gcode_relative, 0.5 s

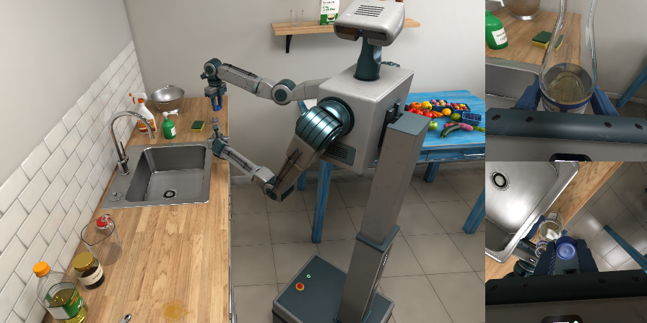R 786 7 290, 0 0 -100, 4 -100 0, 30. L 768 46 124, 74 -57 -35, -61 -79 0, 65. Camera -320 962 1008, 57 -57 -59, -73 -68 -5

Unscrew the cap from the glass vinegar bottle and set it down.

T1 G91 G1 X0.3 Y-1.5 Z-0.7 A0.2 B0.1 C-0.5 S0.0
T2 G91 G1 X-60.6 Y112.0 Z-0.2 A0.2 B0.0 C19.6 S55.4
